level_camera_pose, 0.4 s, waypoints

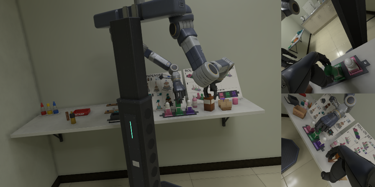R 400 391 1305, 0 100 0, -42 0 91, 49, tips 15 15 124, 24 79 126, 7 79 125, -10 40 66, -22 39 59. L 211 438 1436, 1 100 0, -10 0 99, 30, tips 16 -24 124, 24 -69 125, 6 -69 125, -10 -41 64, -21 -39 58. Base. Camera 532, -3 24 97, 99 12 0
R600598576500600500458500591049t500500500i500500500m500500500r500500500l500500500 L553609609501600500490500599030t500500500i500500500m500500500r500500500l500500500 B500500500

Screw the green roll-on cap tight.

R600598576500600500458500591050 L553610609500600500563500578015t501477493i499513497m500511496r500500496l501499496
